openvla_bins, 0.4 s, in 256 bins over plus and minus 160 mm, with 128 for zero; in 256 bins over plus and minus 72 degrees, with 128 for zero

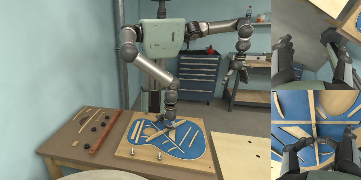R 200 240 991, 0 89 45, -56 -38 74, 2, tips 0 -12 129, 23 87 142, 0 8 131, -23 86 142. L 656 -56 1050, 3 91 41, -98 10 -14, 126, tips 0 76 145, 23 -74 147, 0 -74 147, -23 -74 147. Base. Camera 670, -3 -91 -41

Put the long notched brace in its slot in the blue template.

127 132 130 128 128 128 0 128 128 128 128 128 128 128 128 128 128 128 128 128 128 128 128 128 128 255 128 128 128 128 128 128 128 128 128 128 128 128 128 128 128
